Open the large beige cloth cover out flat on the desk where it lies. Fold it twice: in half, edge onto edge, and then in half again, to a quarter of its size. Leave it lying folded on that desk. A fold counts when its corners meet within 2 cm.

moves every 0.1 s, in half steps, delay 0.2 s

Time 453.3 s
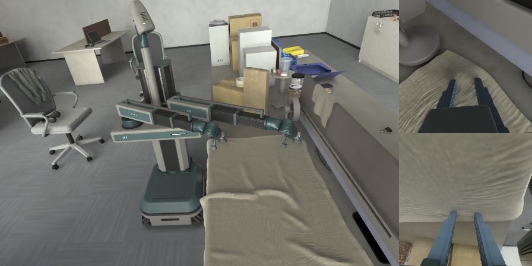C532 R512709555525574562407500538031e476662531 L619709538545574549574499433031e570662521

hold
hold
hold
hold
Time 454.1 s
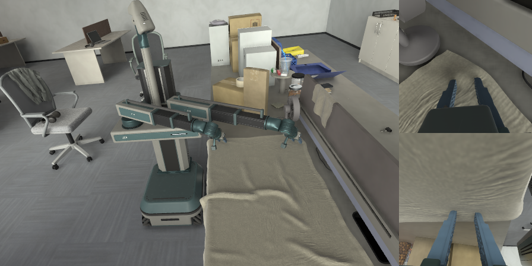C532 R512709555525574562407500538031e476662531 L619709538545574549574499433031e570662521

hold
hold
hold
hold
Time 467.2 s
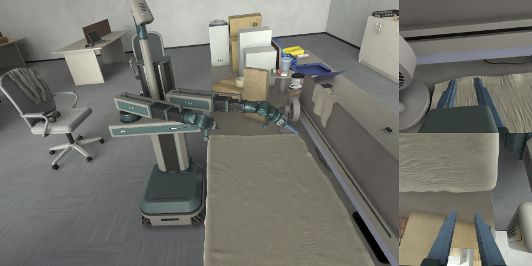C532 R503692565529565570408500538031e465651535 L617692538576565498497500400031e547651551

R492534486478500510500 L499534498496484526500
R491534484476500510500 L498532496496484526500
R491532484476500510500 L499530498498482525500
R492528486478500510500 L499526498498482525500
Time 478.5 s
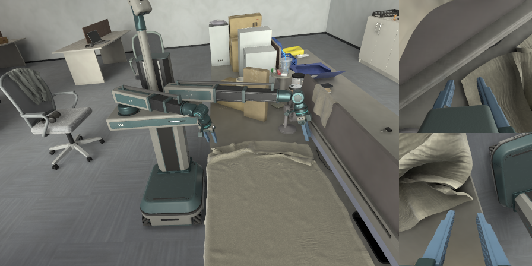C532 R496698539517594529409503542038e464638536 L629697526526594477446494416039e590638550

R496496500502488499500
R498496501500494500500
R498498501500498500500
hold
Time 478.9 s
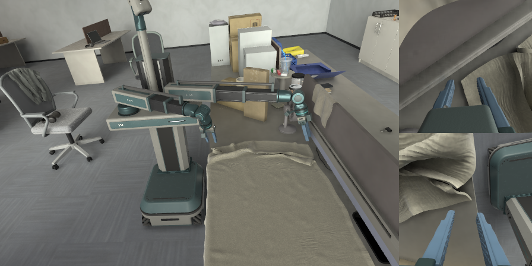C532 R496697539513594532405503530038e467638534 L630698526526594478446495416039e590638549

hold
R500502500 L498500501
R500516500e502518499 L498514501e500518500
R498532501e502534499 L498530501e502534499
R498542501e501542502 L498540501e502542499
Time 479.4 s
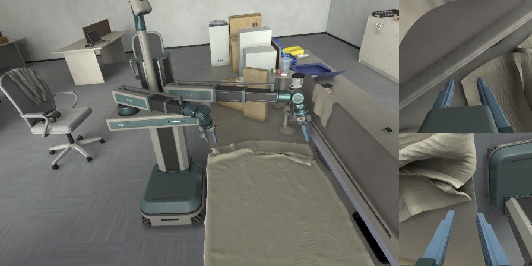C532 R496697540512594532405503530038e467639534 L630698526526594478446495416039e590639549

R498544501e503544501 L498542501e502544499
R498534501e502538499 L498532501e502538499
R498518501e502520499 L498514501e502520499
R498502501
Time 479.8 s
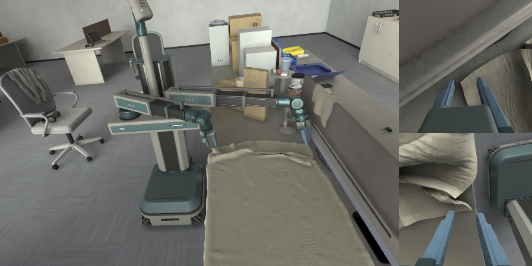C532 R496706539513594532405502530038e467647534 L629707526526594478446495416039e590647549

L498494501
hold
hold
hold
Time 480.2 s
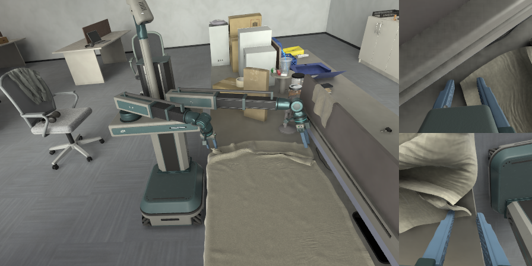C532 R496709540513594532405503530038e467650534 L629709526526594478446495416039e589650549

R498500501 L500498500
R498502501 L500500500
R500502500 L498500501
hold
hold
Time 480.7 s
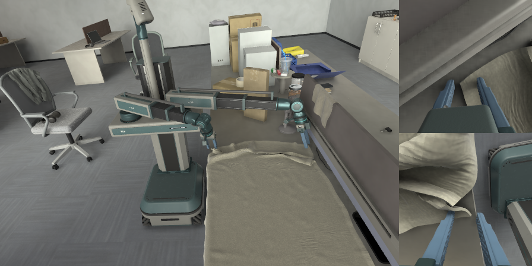C532 R496709540513594532405503530038e467650534 L630710526526594478446495416039e590650549

hold
R498500501498500501500
R498500501496500502500
hold
R500498500498500501485 L498496501500500500484
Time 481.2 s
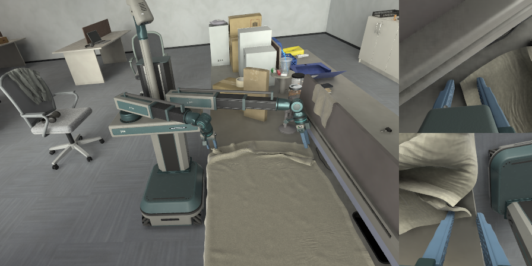C532 R496710540512594531405503530038e467650534 L629710526526594478446495416039e590650549

R502498499 L497496497
R504498498498500501478 L496496495500500500477
R504498500 L495496493
R503498501501500502491 L495496493500500500480
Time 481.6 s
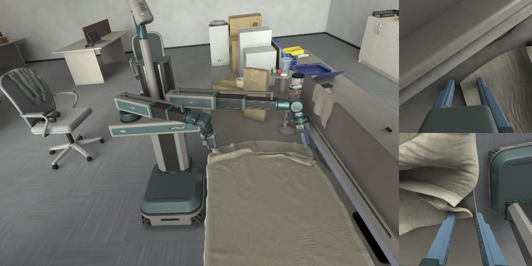C532 R496710539513594530405503530026e467650534 L629710526526594477446495416037e589650549

R504498500 L495496493
R504498498501500502495 L495498493500500500495
R505498498498500501495 L495498493
R508500499 L495498493
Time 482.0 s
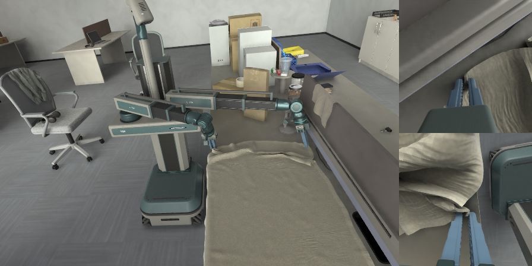C532 R498710539513594530405503530007e469650534 L628709525526594477446495416005e589650548

R510500498 L495498493
R510500498 L497498493
R505500498500500500490
R504500498 L499498498
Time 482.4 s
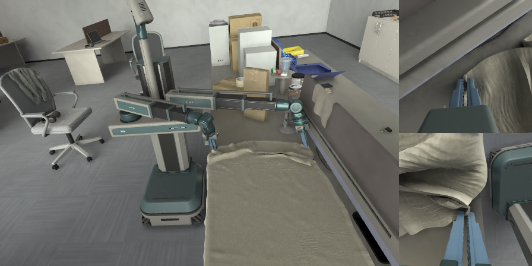C532 R499710539512595530405503530005e470650534 L627709523526594477446495416004e588650547

hold
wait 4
R503496501 L498494501
R503486501e504488500 L498486501e500488500
R501472502e503474501 L500472500e499474498
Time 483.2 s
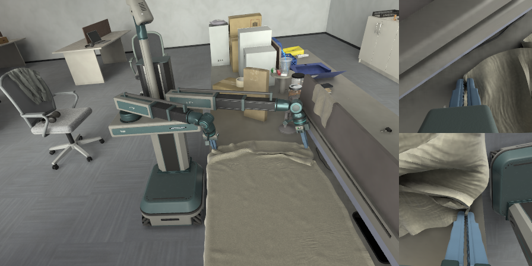C532 R499710538512595530405503530004e471650533 L627709523526594477446494416004e588650547

R498456501e502462499 L498454501e500462500
R498444501e500456496 L498442501e496456502
R498440501e499454494 L498438501e493454505
R498442501e500456496 L498440501e496456502
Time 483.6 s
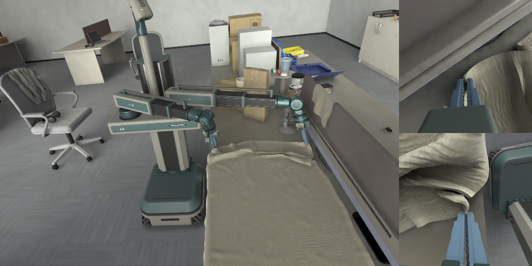C532 R500704538512595530405503530003e471645533 L627703523526594477446494416004e588645547

R498442501e501456497 L498440501e496456502
R498442501e501456497 L498440501e498456501
R498442501e501456497 L498440501e498456501
R498442501e502456499 L498440501e500456500
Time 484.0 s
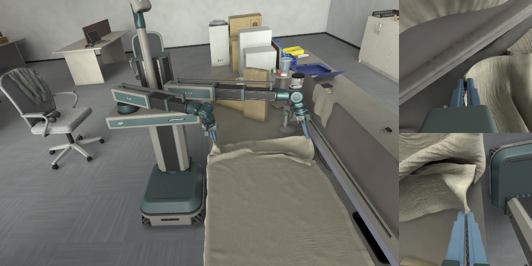C532 R500693538513594531405503530003e471635533 L627693523527593476446494416004e587635547

R498442501e502456499 L500440500e500456500
R498442501e504456498 L500442500e502456499
R498446501e503456501 L498444501e502456499
R498454501e504456505 L498452501e505456496
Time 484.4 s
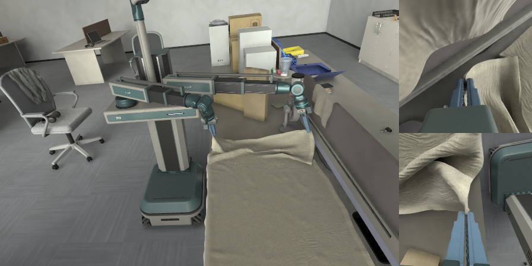C532 R500683538513594532405503530003e471625533 L627683523527593476446494416004e587625547

R499466503e504468505 L498466501e507468495
L498484501
hold
hold
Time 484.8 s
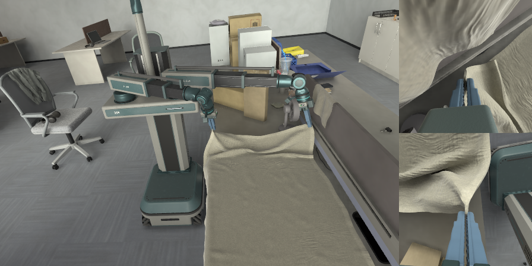C532 R500675538512595530405503530003e471616534 L627675523526594477446495416004e588616547

hold
hold
hold
hold
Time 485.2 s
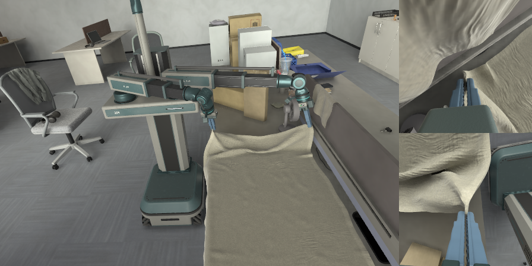C532 R500676538512595530405503530003e471616534 L627675523526594477446494416004e588616547

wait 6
R496492500503504497500 L499490503496500495500
R496488500509508492500 L498484505490500491500
R494480501513512485500 L496476506483498486500
R491474500518516481500 L497470508479498483500
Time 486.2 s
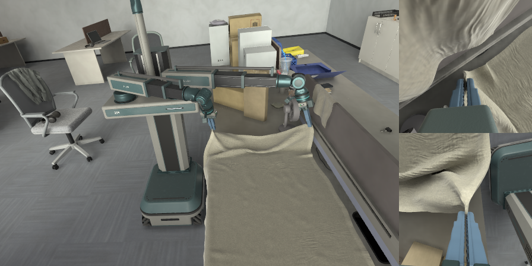C532 R499675538514594532405504532003e470616533 L627675523528593475446494416004e587616547

R491470500519516479500 L497466508477498482500
R491466500522516480500 L497462508477498482500
R492462501522516481500 L497460508477498482500
R492458501522516481500 L497456508477498482500
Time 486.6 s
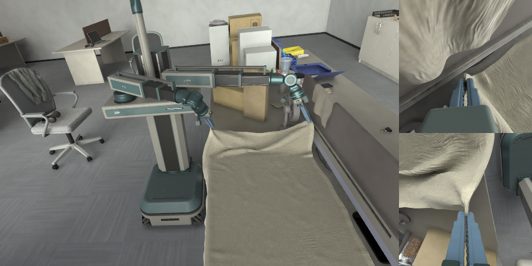C532 R498670538531586541410511543003e460616529 L627669524539584462446487417004e580616556

R492456501522516481500 L498454510475498483500
R491452500522514481500 L497450508475500483500
R491450500524514481500 L497448508477500482500
R491448500525514482500 L497448508477498482500
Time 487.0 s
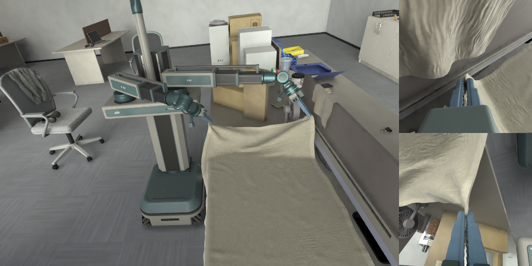C532 R497662538547572551418515556003e450616524 L627661526550570449445480419004e572616564

R492444501525512482500 L496446506476498484500
R492442501525510482500 L498442505475500483500
R492440501528510483500 L497440508475500483500
R492440501528510483500 L497440508475500483500
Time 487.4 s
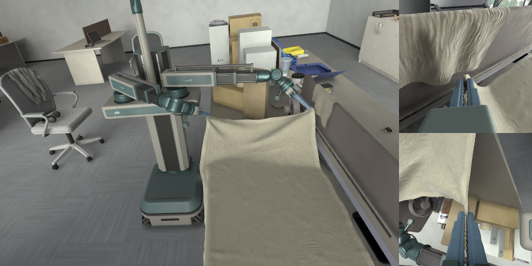C532 R495651538561555558426514566003e441616521 L626650527558554439443473422004e566616571

R492442501524508485500 L497442508478500484500
R492446501522508486500 L497448508481500487500
R494456501518506490500 L498458505484500489500
R496468500512504493500 L497468503488500492500
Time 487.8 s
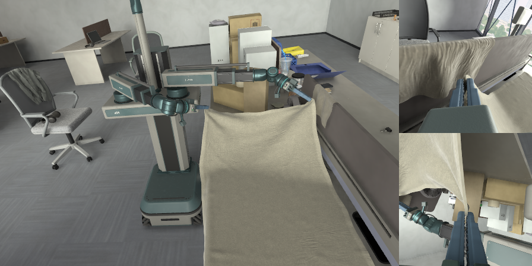C532 R494639538570536562432508572003e435616519 L626639529564535431440467427004e562616577

R498480501507502495500 L499480503
hold
L498494501499500498500
hold
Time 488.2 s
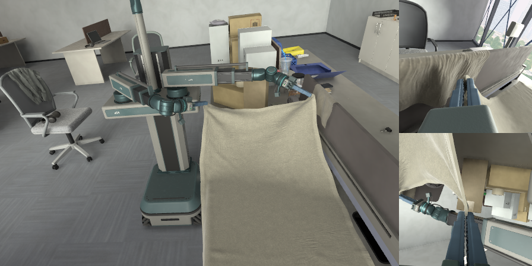C532 R493634538573527563434506575003e432616518 L626634529565528429438465430005e561616579

R496498502
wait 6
R499484503505502496500 L499482503494498496500
R498468505509504492500 L499466507486498493500
R497452508515506485500 L498448510480500489500
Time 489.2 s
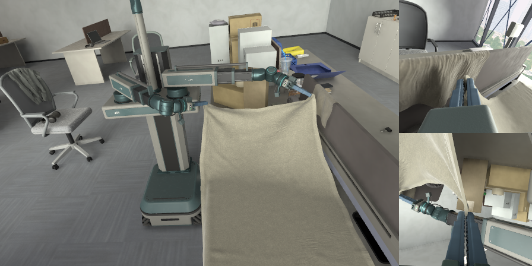C532 R493634538573528563434506575003e432616518 L626634529565528429438465430005e560616579

R498438510520508480500 L497434512474500485500
R498430510521510478500 L497428514471498484500
R496428511523510477500 L499426513469498485500
R496428511523508477500 L499426513469500485500
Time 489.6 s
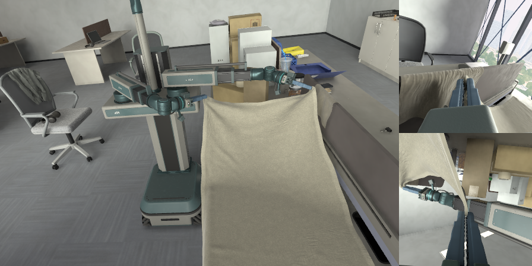C532 R493623539578511561438504579003e429616520 L626623531567510427436460435005e559616582

R498428510523506477500 L497426514469502485500
R498428510523506477500 L497426514469502485500
R497430512522506475500 L497428514469502485500
R497432512520506476500 L497430514469502485500
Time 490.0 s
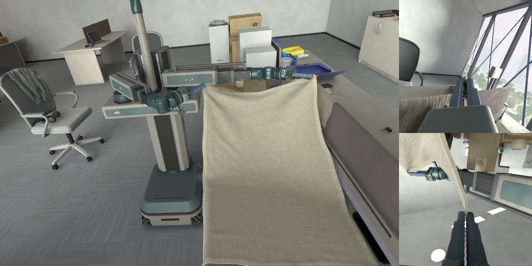C532 R493609541582487556443500582003e426616525 L626609534567487427431454445005e559616584

R497434512520506476500 L498430516470502487500
R497434514520506476500 L499432518470504487500
R498436516520504476500 L499432518470504487500
R498438516520504476500 L498434516470506487500
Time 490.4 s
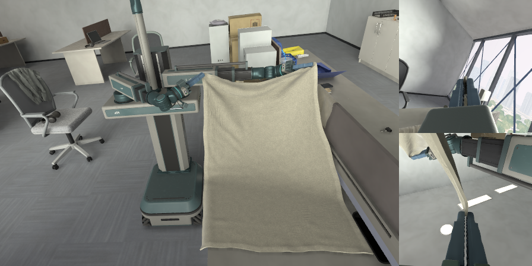C532 R493595544580465549446497584003e426616531 L626595537564465431425450456005e561616584

R497440514520504476500 L498438516470506487500
R497444514516502478500 L499442518473504488500
R499452512515502478500 L498450516475504489500
R500462509512502484500 L496460511481504491500
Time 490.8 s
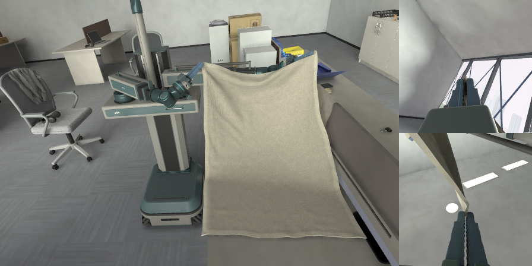C532 R493582547573445541448493585003e429616538 L626583541557445439419449470005e565616584

R497474508509500490500 L497470508488504492500
R495486504504500494500 L498482505493502494500
hold
R498496501
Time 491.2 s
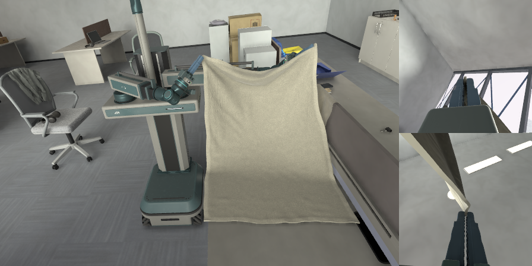C532 R493576549567435536447492585003e432616543 L626576543551435444415451479005e569616582

hold
hold
hold
hold
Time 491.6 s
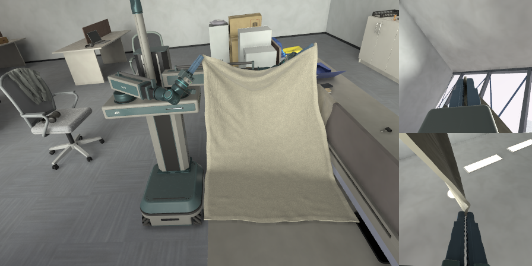C532 R493576549567434535448492585003e432616543 L626576543551434445415452479005e569616582

R496496500
hold
hold
hold
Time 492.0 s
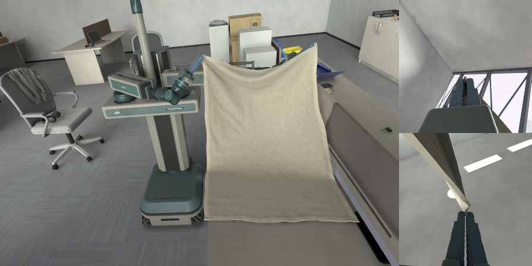C532 R493576549567434535448492585003e432616543 L626576543551434445415452479004e569616582

hold
hold
hold
hold
hold
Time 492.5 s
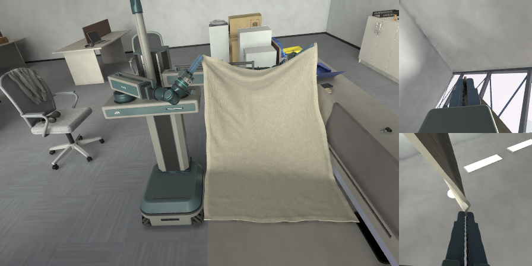C532 R493576549567434535447492585003e432616543 L626576543551434445415452479005e569616582

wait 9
R493494503502500499500 L496488506497498497500
R485492506501502497500 L493480514492496492500
R480488509502502495500 L492470521490492487500
R475486509504502494500 L490466526488490483500
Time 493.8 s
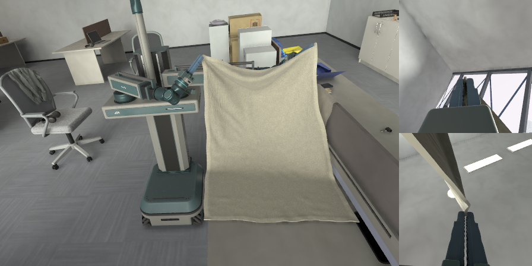C532 R493575549567434535447492585003e432616543 L626575544551433446415452479004e569616582

R480488509502502495500 L492470521490492487500
R485490506 L493478514492496491500
R491494504501500497500 L494486507496498495500
L497492503
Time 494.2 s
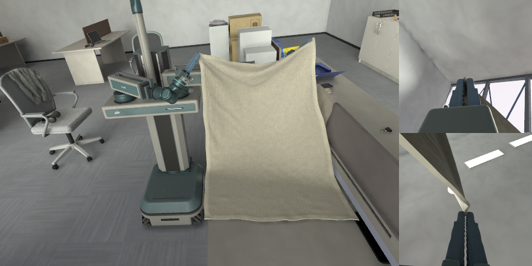C532 R489574550565431533449493585003e429616546 L625570548547425454412459477004e570616582

hold
hold
hold
hold
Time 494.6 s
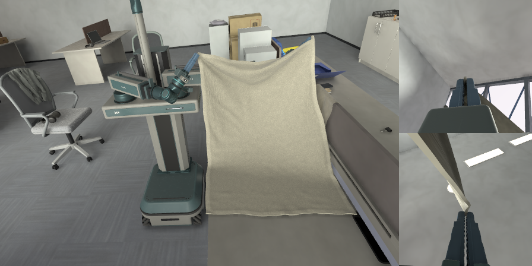C532 R488573551564431533448493585003e429616547 L625569549546424455411460477004e571616581

hold
hold
hold
hold
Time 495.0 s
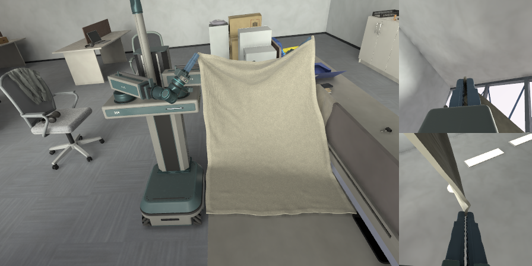C532 R488573551564431533448493585003e429616547 L625569549546424455411460477004e571616581

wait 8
R498504501 L496500502
R498514501e502518499 L496512502e503518501
R497528499e500530500 L498526501e503530501
R497540499e497540499 L498540501e501540502
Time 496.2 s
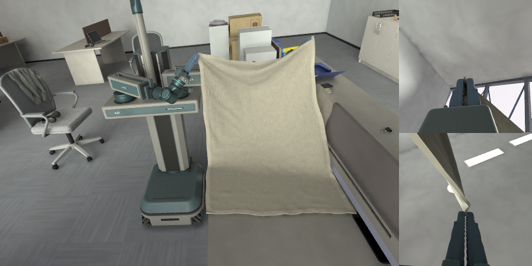C532 R488574551564431533448493585003e429616547 L625570549546423455411460477004e571616581

R498552501e496544500 L498550501e497544503
R496554502e496544500 L498552501499500498500e497544503
R496552502e496544500 L498548501e499544503
R498550501e498544501 L498548501e500544500
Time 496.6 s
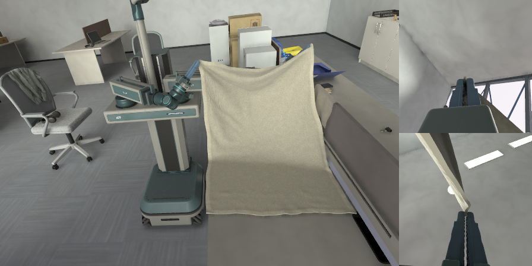C532 R488583551565431533448493585003e429625547 L625579549547424454412459476004e570625582

R498548501e500544500 L498548501e498544501
R498548501e500544500 L498548501e500544500
R496546502e500544500 L498546501e500544500
R496548500e498544501 L497546499e500544500
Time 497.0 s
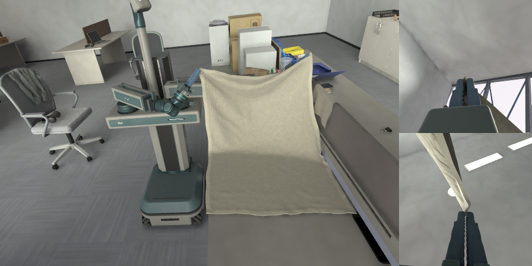C532 R488594551565432533449493585003e428635547 L625589549547425454412459476004e570635582

R497548499e500544500 L496546500e500544500
R498542501e503544501 L496540502e502544499
R498530501e505540502 L498530501e507540495
R498516501e503522501 L498514501e505522496
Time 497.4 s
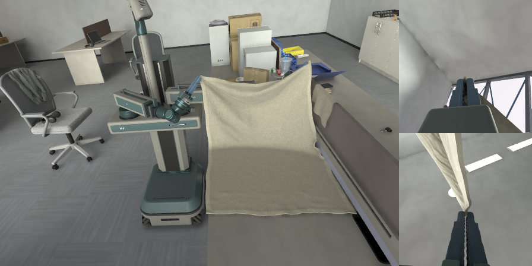C532 R488603551565432533449493585003e428645546 L625599549547425454412459476004e570645582

Le502504499
hold
hold
hold
